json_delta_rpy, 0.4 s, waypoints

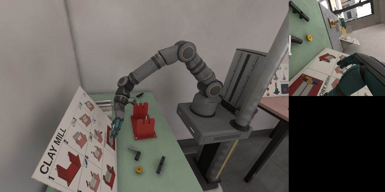R 585 135 124, 46 21 -86, -7 98 20, 81, tips 13 -10 103, 18 89 104, 3 90 105. Base. Camera 559 585 536, -20 -85 -48, -98 20 5

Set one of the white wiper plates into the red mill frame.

{"arm": {"position": {"x": -0.3, "y": -0.5, "z": 0.3}, "rotation": {"roll": 0.1, "pitch": 0.0, "yaw": 0.0}, "index": {"index_x": 0.0, "index_y": -0.1, "index_z": 0.0}, "middle": {"middle_x": 0.0, "middle_y": -0.1, "middle_z": 0.0}}, "base": {"forward": 1.7, "left": -103.6, "turn_left": 0.0}}
